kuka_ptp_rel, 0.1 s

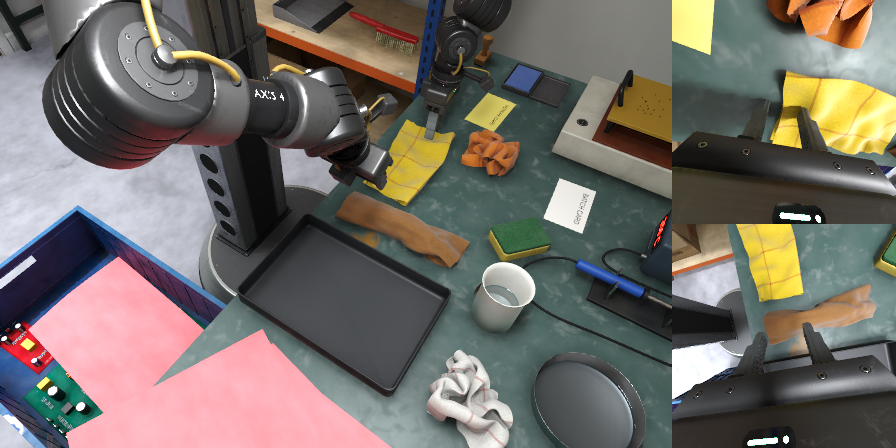R joints 57 38 -111 105 -29 -18 49, 359 -134 143, 0 47 -88, 100 0 0, 51. L joints 53 24 -124 84 -30 -25 -30, 349 184 16, 1 -13 -99, 11 -99 13, 40. Torso joints 945. Base. Camera 637 -634 741, -35 51 -79, 83 56 0

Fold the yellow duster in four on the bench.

L: PTP_REL {A1 0.00, A2 -0.22, A3 0.00, A4 -0.20, A5 -0.36, A6 -0.07, A7 0.21}
L: GRIP(40.7)
